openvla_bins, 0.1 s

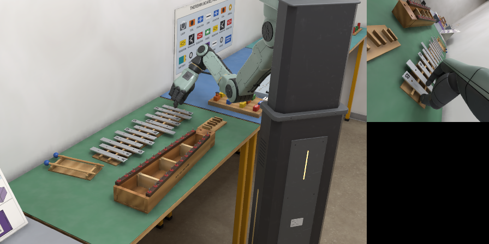R -21 -87 2302, -33 76 56, -53 34 -78, 14, tips 19 33 149, 20 80 150, 8 53 89, -14 48 79. Base. Camera 994, 3 -90 -44

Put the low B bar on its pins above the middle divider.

127 131 130 128 128 128 32 128 128 128 128 128 128 128 128 128 128 128 128 128 128 128
